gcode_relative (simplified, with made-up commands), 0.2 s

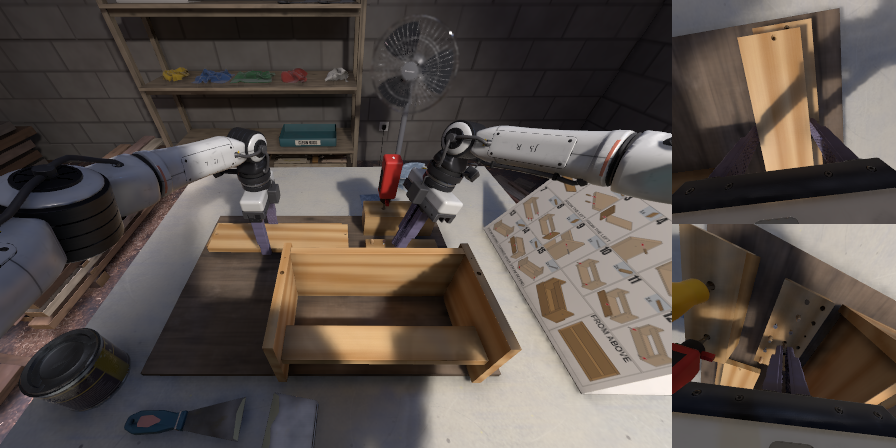R 566 -152 84, -8 30 -95, -97 -26 0, 6. L 631 176 40, 0 0 -100, 100 0 0, 90. Base. Head 0 43. Camera 153 0 529, 73 0 -68, 0 -100 0

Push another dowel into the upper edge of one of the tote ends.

T1 G91 G1 X-0.1 Y-0.1 Z3.4 A0.0 B0.0 C0.0 S0.4
T2 G91 G1 X0.0 Y0.0 Z0.0 A0.0 B0.0 C0.0 S79.5
